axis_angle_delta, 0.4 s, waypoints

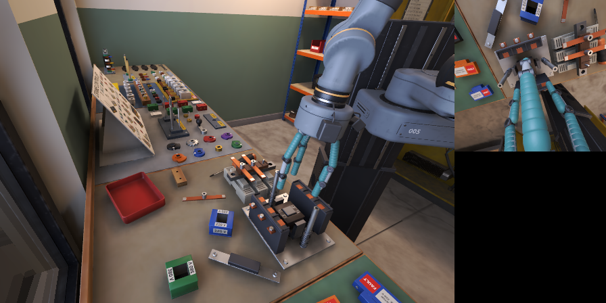R 273 -292 1000, 6 -10 -99, -48 -87 6, 79. Base. Camera 712 -408 1345, -83 -11 -54, -16 99 4

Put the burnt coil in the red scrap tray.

position: 0.8 0.2 -6.5; rotation: -0.18 -0.02 0.98 4.2
base: 0.0 0.0 0.0
